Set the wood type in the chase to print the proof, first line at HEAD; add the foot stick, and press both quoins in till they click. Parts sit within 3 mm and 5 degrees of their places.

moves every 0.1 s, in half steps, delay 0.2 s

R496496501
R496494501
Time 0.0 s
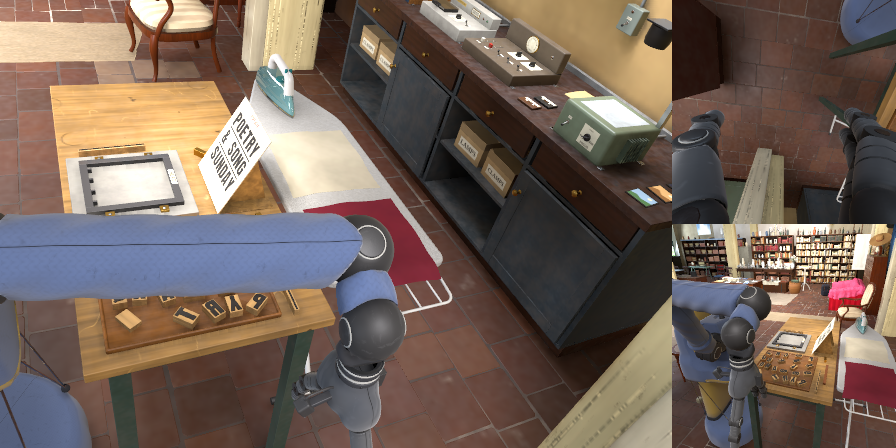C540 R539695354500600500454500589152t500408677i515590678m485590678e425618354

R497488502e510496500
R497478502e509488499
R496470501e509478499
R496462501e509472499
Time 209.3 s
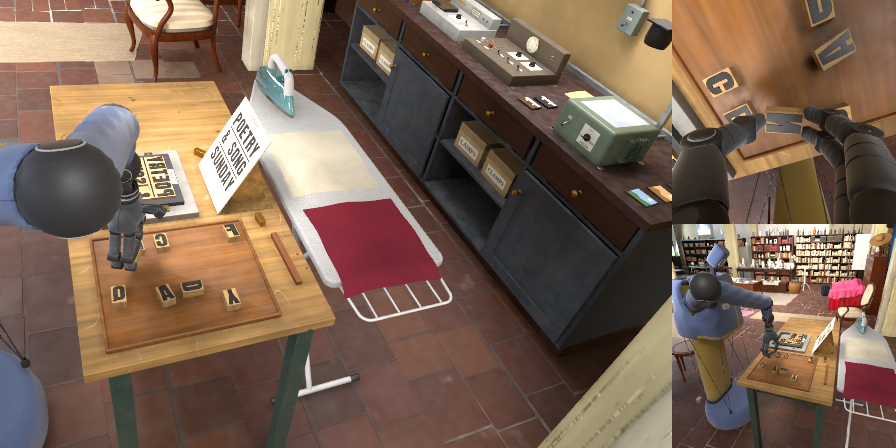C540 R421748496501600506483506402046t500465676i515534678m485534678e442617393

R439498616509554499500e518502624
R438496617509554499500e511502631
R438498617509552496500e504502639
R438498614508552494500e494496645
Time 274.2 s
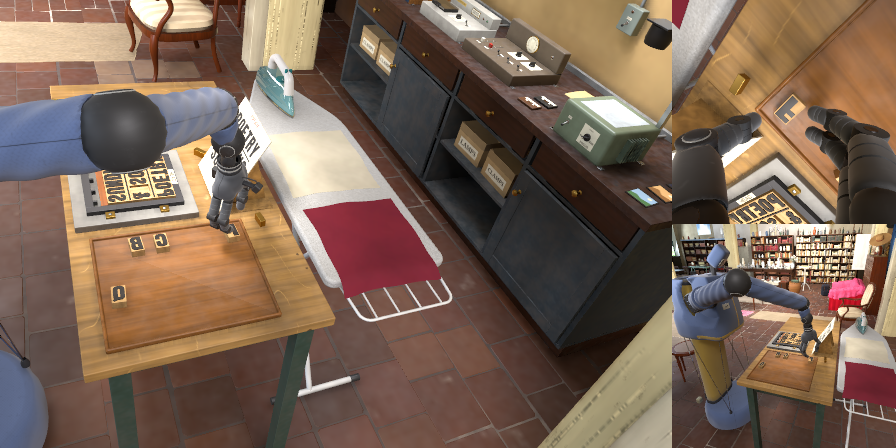C540 R486747530504598517473518405060t500458676i515540678m485541678e447616423

R550500560495430496500e506536596
R512510570497436495500e510556591
R488524562497450495500e505548577
R482528544498464497500e500532563
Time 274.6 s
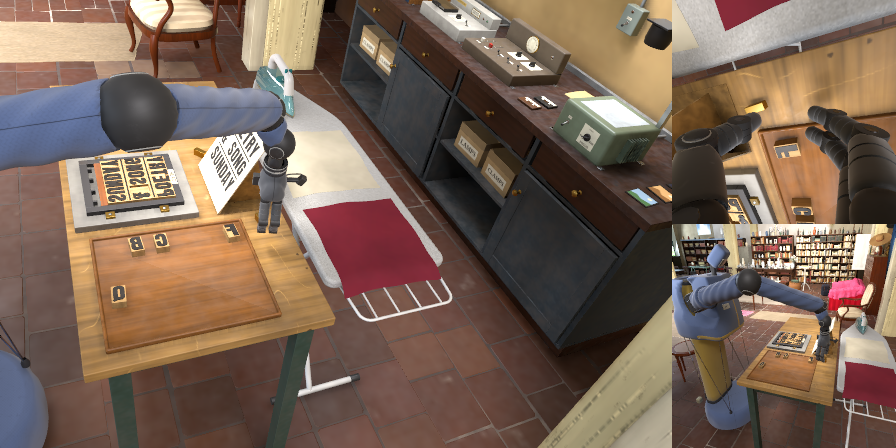C540 R502748541495599513530514406060t500458676i515540678m485541678e448622442

R483522529499476498500
R489518515499486498500
R495508506
hold
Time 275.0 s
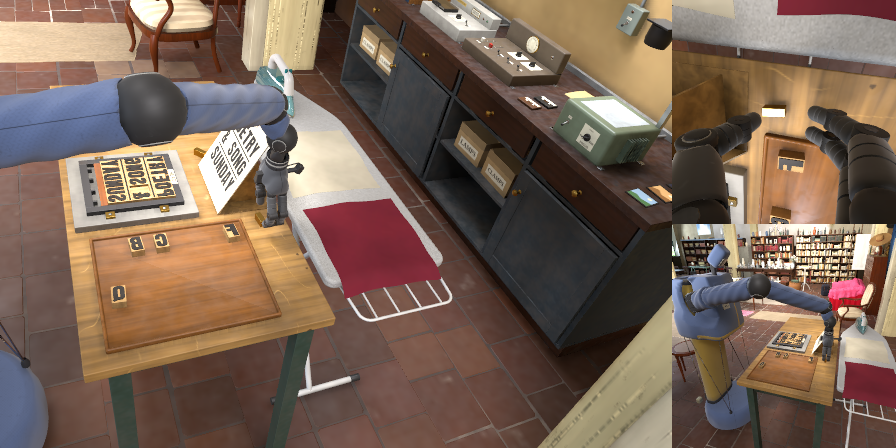C540 R500754548494599511548512413060t500458676i515540678m485541678e447625451

hold
hold
hold
R493508507499496498500
R488518514496494498500e502528523
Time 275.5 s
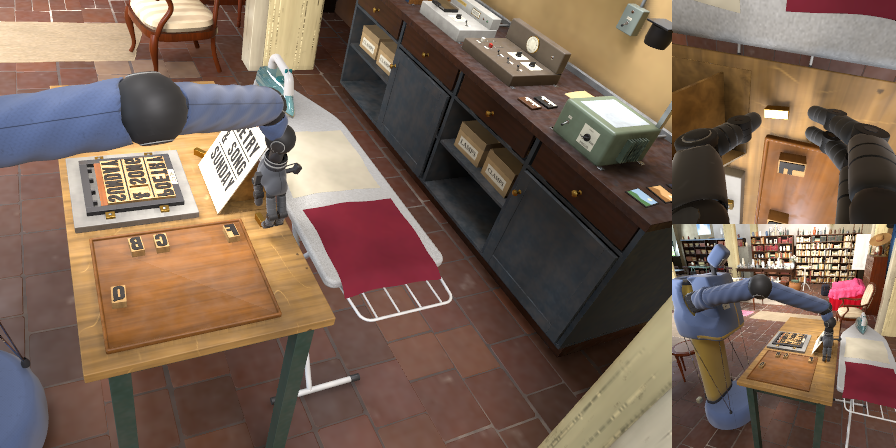C540 R500754548494599511548512413060t500458676i515540678m485541678e447625452

R489524515495496496500e503538529
R492522510492498496500e501532529
R493520505492500496500e499524530
R495516503495500496500
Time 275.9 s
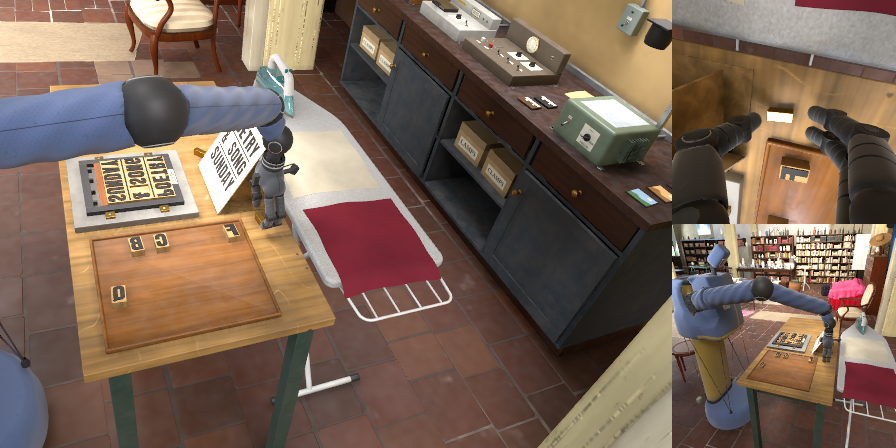C540 R498759550496600507551508415060t500458676i515540678m485541678e448630456

R497512502498500497500
R496508501
R496502501499500498500
hold
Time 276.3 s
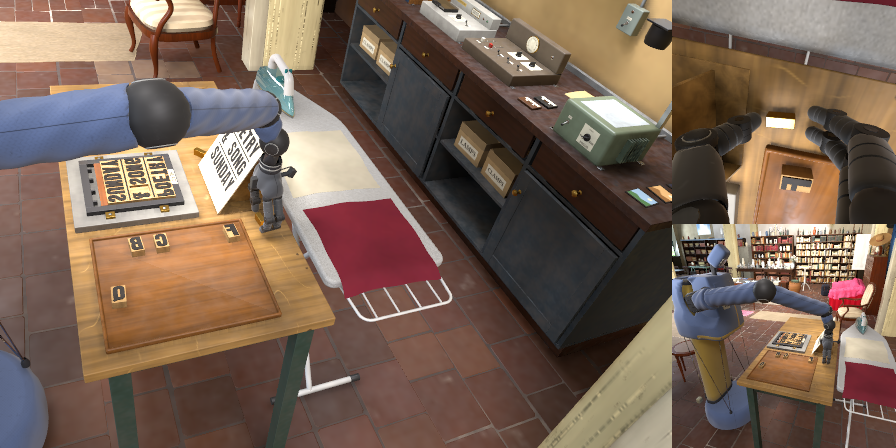C540 R498762550497600505551505414060t500458676i515540678m485541678e448632458

hold
hold
Rt500504500i500496500m500496500
Rt500512500i500488500m500488500
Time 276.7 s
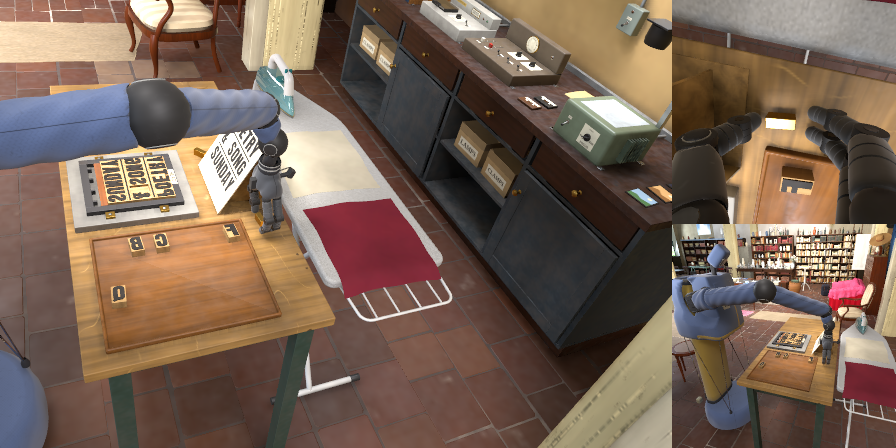C540 R498762551498600504551505414060t500458676i515540678m485541678e447632459

Rt500512500i500488500
Rt500512500i500488500m500488500
Rt500501500i500498500
Rt500503499i500498499m500498499
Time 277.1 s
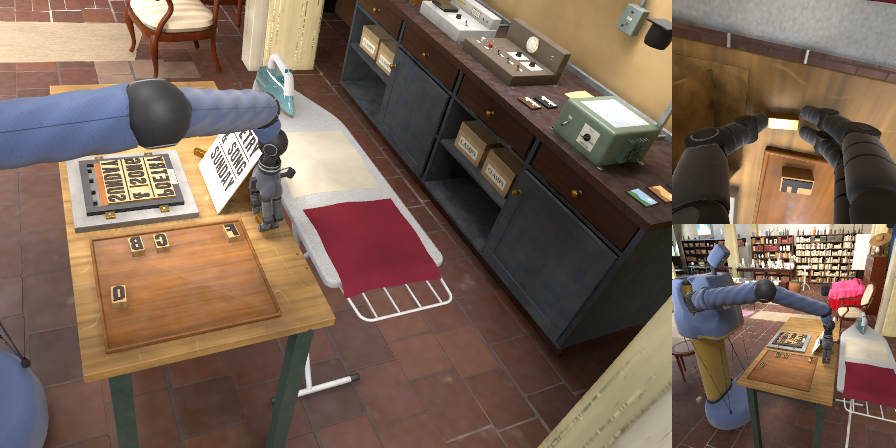C540 R498762551498600504551505414034t500471677i515528678m485529678e447632459

R498498501t500506498i500496499m500497499
Rt500508498i500495499
R497496500t500505498i500497499
R499488496t500505499i500497499m500496499
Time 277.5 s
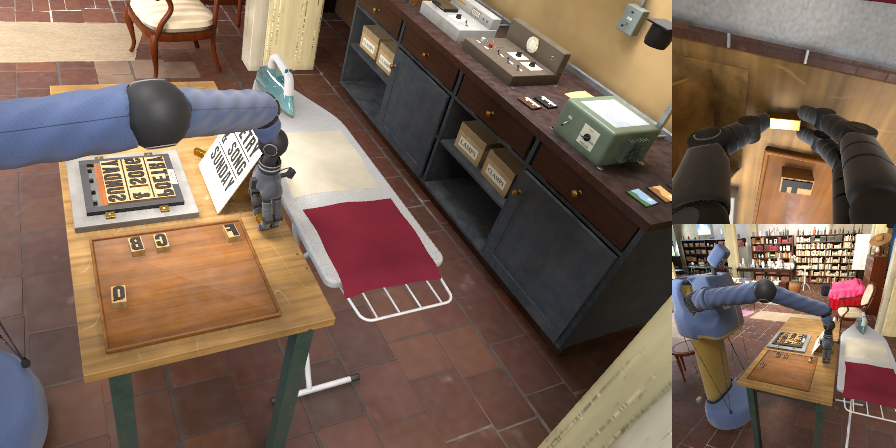C540 R498763551498600504551505414033t500472676i515526678m485528678e447632459

R501478492
R506464481t500506499i500495499m500494499
R510452469t500507498
R512446450
